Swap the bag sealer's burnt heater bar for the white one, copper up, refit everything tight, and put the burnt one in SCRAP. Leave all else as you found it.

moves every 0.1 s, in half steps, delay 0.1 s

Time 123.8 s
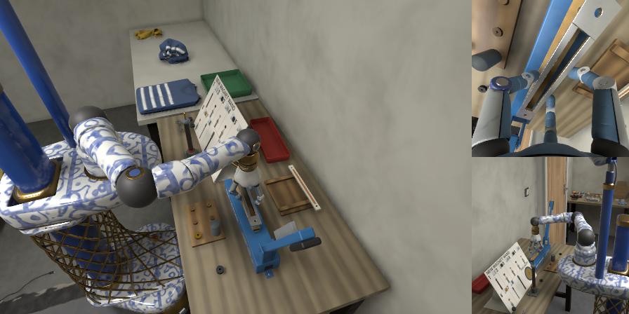C544 R506693404500600501597500525055t500471647i533520647m467520648e441622354

R500492500
hold
hold
hold
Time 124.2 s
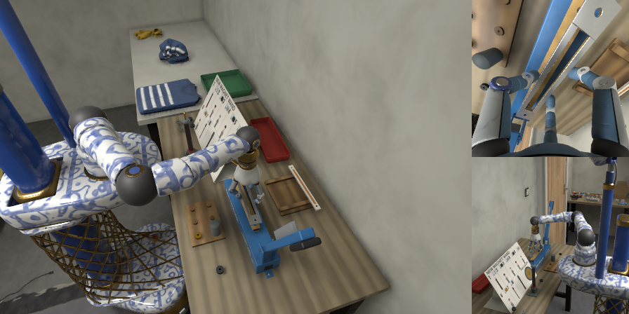C544 R506692403500600500597500525055t500471647i533520647m467520648e441621355

R499486506
R502474516500498500500e505492505
R504466532500496500500e516488515
R506466544500494502500e524484523
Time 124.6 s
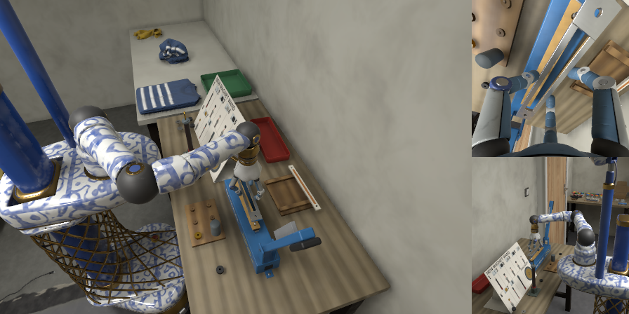C544 R506688406501600500597499526055t500471647i533520647m467520648e442620355

R507468546500494500500e522486522
R505474540500494500500e519488520
R503484522
hold
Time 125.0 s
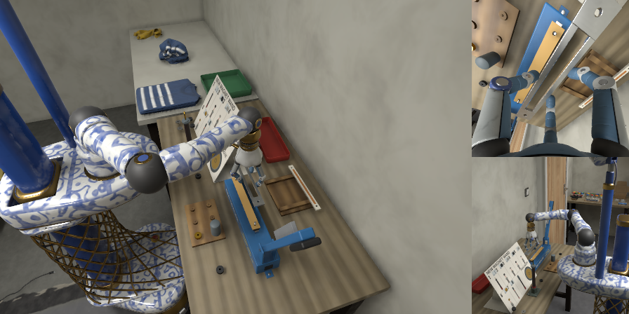C544 R508682415500600500595500530055t500471647i533520647m467520648e447616360

hold
hold
B501499500
B505493500
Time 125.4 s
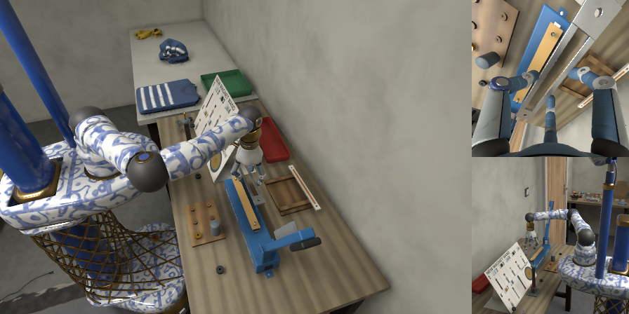C544 R508682415500600500595500530055t500471647i533520647m467520648e447616361

B514481500
B523468500
B528460500
B529459501
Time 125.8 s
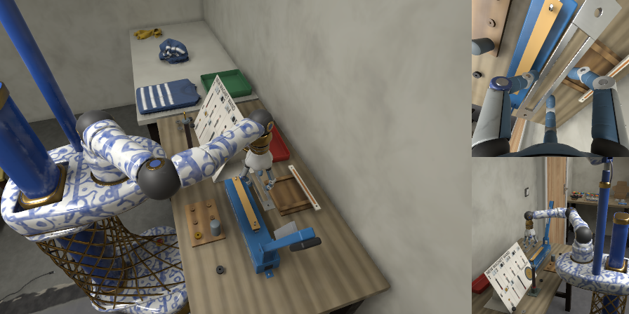C544 R518682407500600500595500530055t500471647i533520647m467520648e455616355

B527462501
B522470500
B514482500
hold
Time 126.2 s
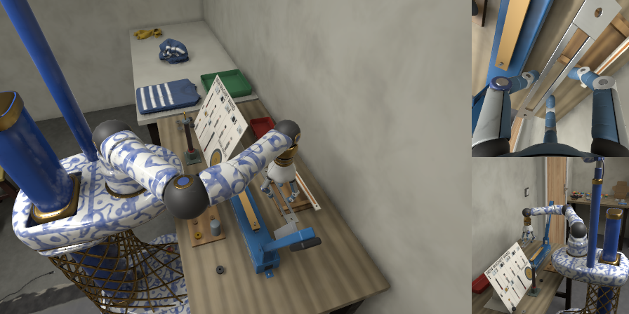C544 R533682396500600500595500530055t500471647i533520647m467520648e471616343

hold
hold
hold
hold
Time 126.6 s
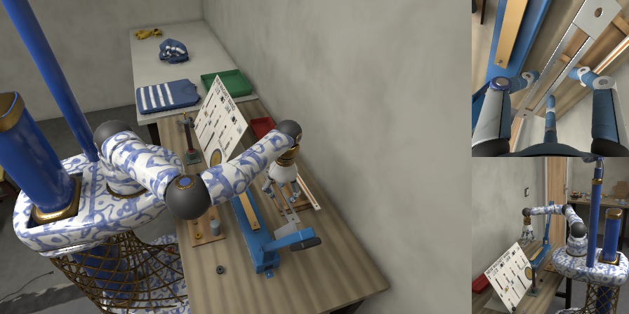C544 R533681396500600500595500530055t500471647i533520647m467520648e473616342

hold
R500508510
R503518522
R505528532
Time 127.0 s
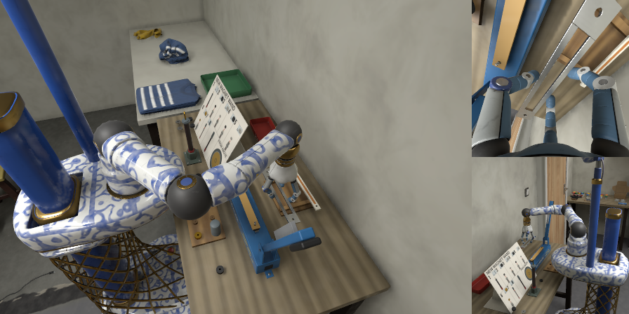C544 R533682397500600500595500530055t500471647i533520647m467520648e473616342

R505536540
R508544552e528528530
R508550558e531536536
R507550556
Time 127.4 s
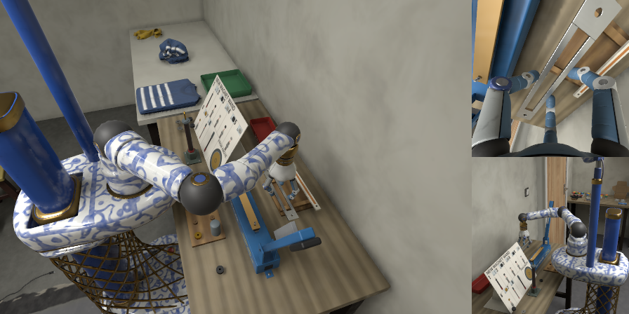C544 R535692407500600500595500530055t500471647i533520647m467520648e479620347

R508548550
R505542540
R505536530
R502530518
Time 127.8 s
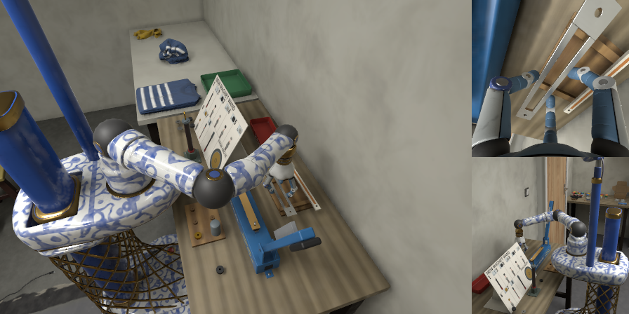C544 R536702418499600500595501530055t500471647i533520647m467520648e484626356

R500524510e504520507
R499514504
hold
hold
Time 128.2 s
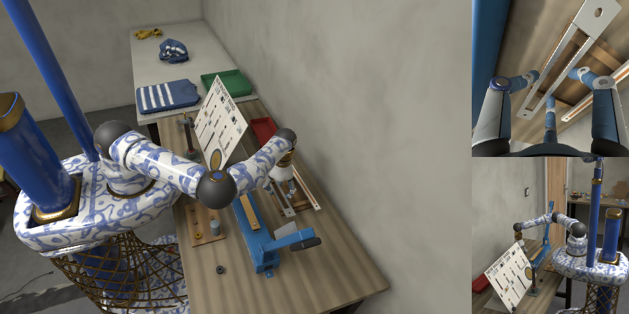C544 R536707420500600500595500530055t500471647i533520647m467520648e486630358

hold
R500508498501502498500
R498516499503500495500
R498518499501500494500
R498518500501500496500
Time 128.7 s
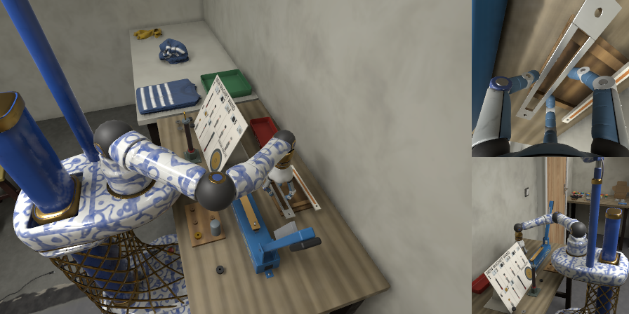C544 R536709419502600501595498530055t500471647i533520647m467520648e485631357

R500516500
R500514500
R500508500
hold
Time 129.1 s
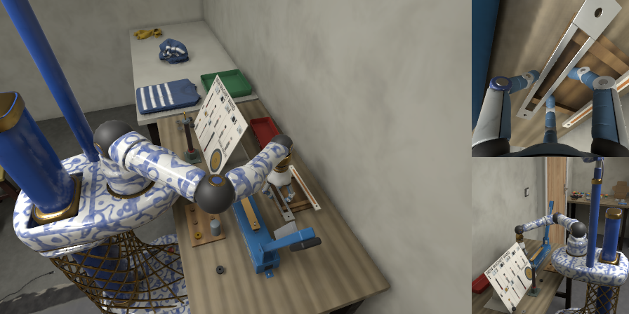C544 R536713419503600501595496530055t500471647i533520647m467520648e484632356

hold
Rt500494500i506504501m494504501
Rt500495500i507504501m493504501
Rt500496499
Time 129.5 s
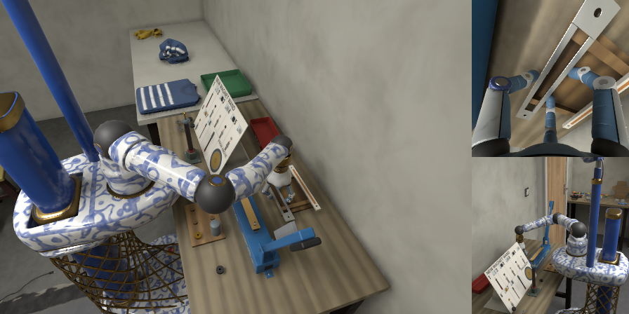C544 R536713419503600501595496530060t500469647i535522648m465521649e484632356

Rt500496500i505503500m495502500
Rt500499500i504502499m497501499
Ri504501499m497501499
Ri504501499m497501499
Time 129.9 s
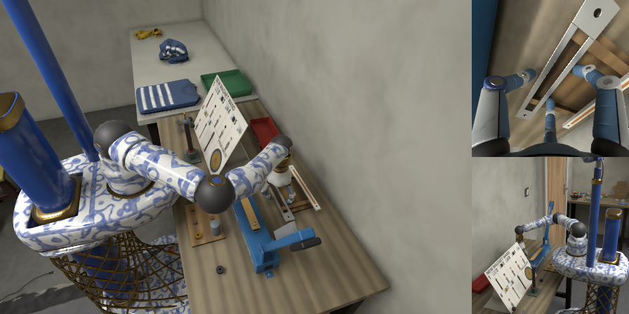C544 R536713419503600501595496530071t500465647i542525648m459524649e484632356

Ri503501499m497501498
Rm497502498
hold
hold
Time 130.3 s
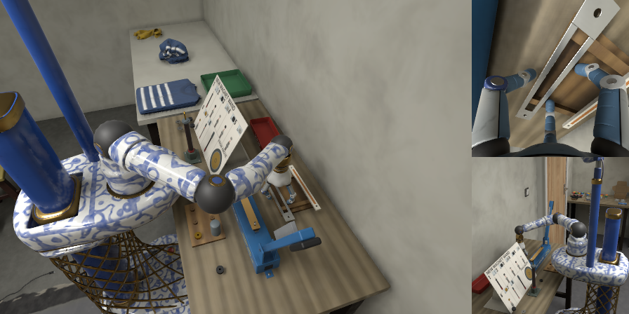C544 R536713419503600501595496530075t500466647i545526647m456525647e484632356

R500486500
R500472498e499490496
R498460490e496486491
R496450482498500500500e492476485
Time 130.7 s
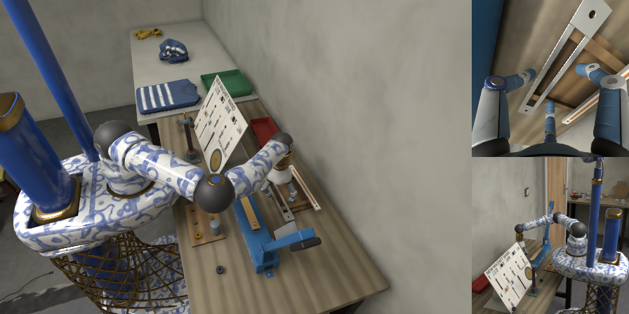C544 R536709419503600501595496530076t500466647i545526647m455526646e484631356

R492442467499500502500
R489440453
R487440446499502504500
R487442446e471468466
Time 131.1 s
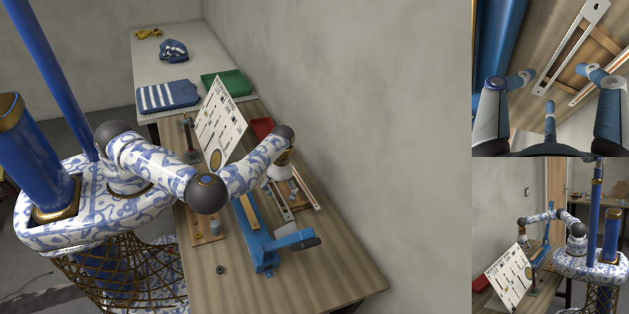C544 R534696411503600501595497530076t500466647i545526647m455526646e481624350

R490446451e475476471
R492452457e478478476
R491460463499500502500e481478482
R493470471e484486485
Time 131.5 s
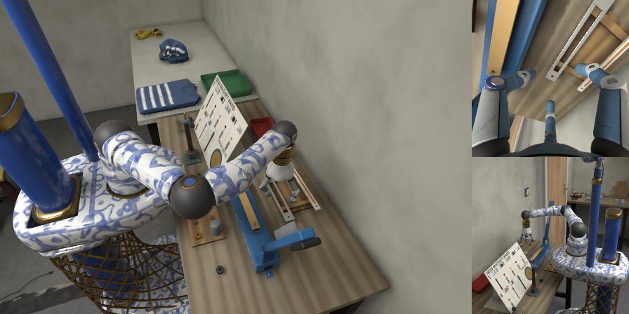C544 R532684400502600500596498529076t500466647i545526647m455526646e474618343

R496482482500500502500e492492494
hold
hold
hold
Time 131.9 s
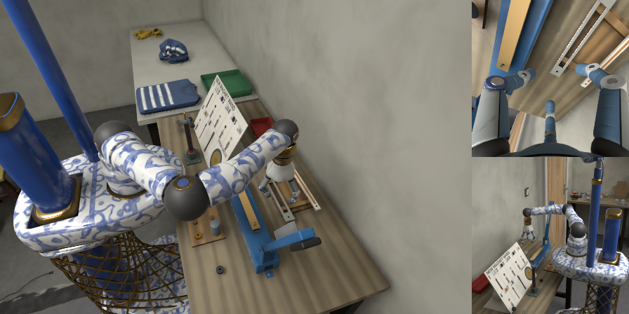C544 R531681397500600500596499529076t500466647i545526647m455526646e472616341

B498502500
B494509500
B488517500
B482525499
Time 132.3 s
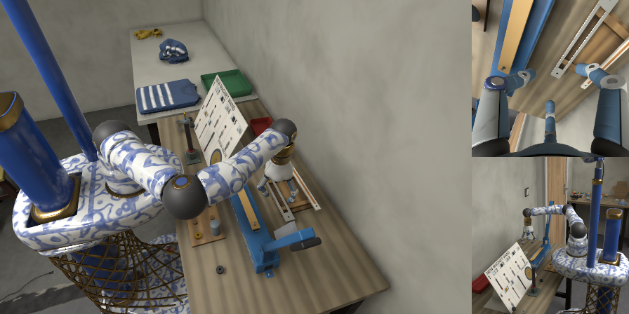C544 R529681399500600500596500529076t500466647i545526647m455526646e471616342

B478531499
B476534499
B476533500
R500500500 B478530500
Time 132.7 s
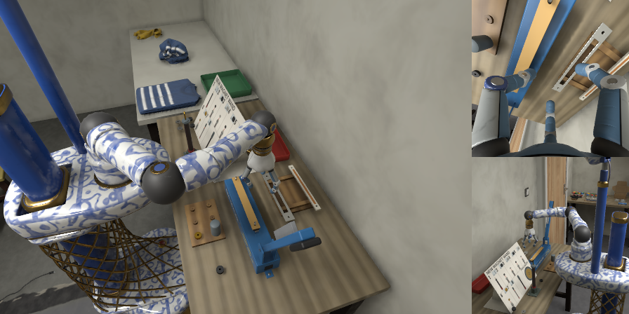C544 R515681409500600500596500529076t500466647i545526647m455526646e458616352

B482525499
B488517499
B494508500
hold
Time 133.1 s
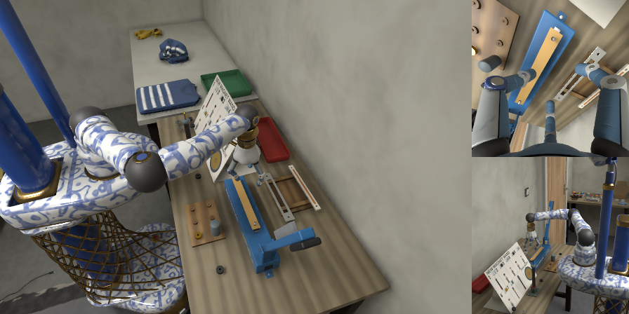C544 R506681416501600500596499529076t500466647i545526647m455526646e447616360

hold
hold
hold
R498506490
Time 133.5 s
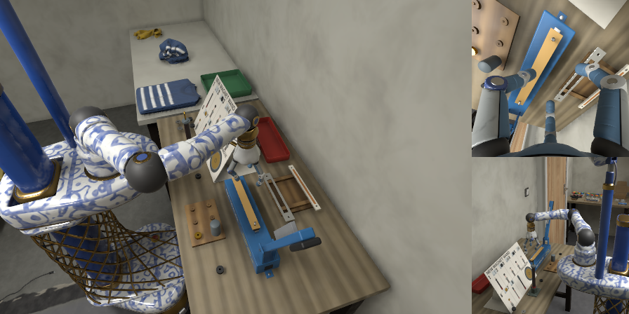C544 R506681416500600500596499529076t500466647i545526647m455526646e446616360

R495514481
R493520471
R494524465
R494526465498498500500
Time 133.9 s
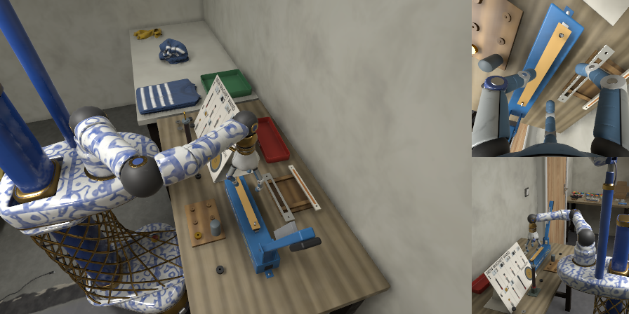C544 R505685411500600501596499529076t500466647i545526647m455526646e444617358

R493526471e487518487
R495524481
R497520486
R499510494
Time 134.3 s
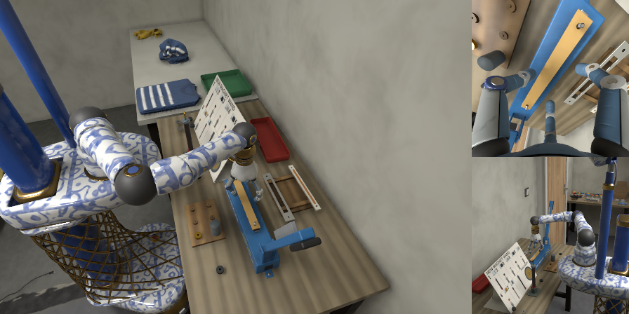C544 R504690406500600500595500530076t500466647i545526647m455526646e441620355

hold
R500500500
hold
R500502500
R498510500
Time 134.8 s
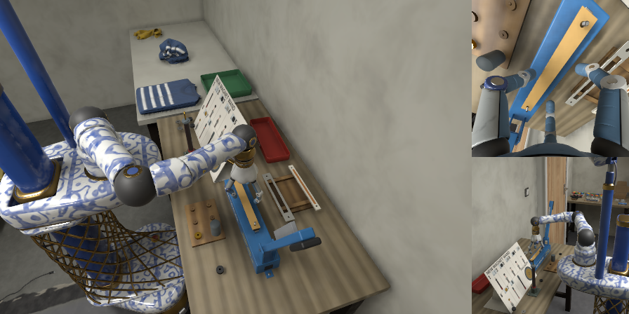C544 R503691405500600500596500530076t500466647i545526647m455526646e440621354

R498518499
R498524499500502502500
R498526500
R498522500
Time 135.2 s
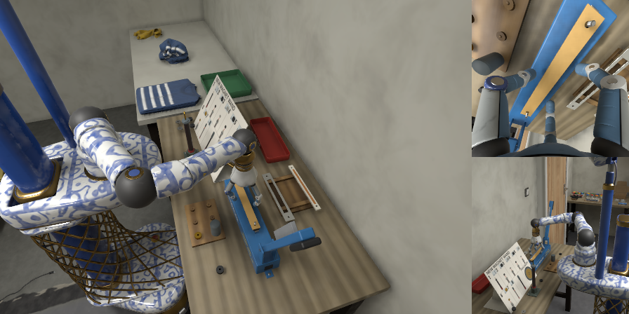C544 R503696405499600500596501529076t500466647i545526647m455526646e441622354

R500516498e500516498
R500510498
R500504500
hold
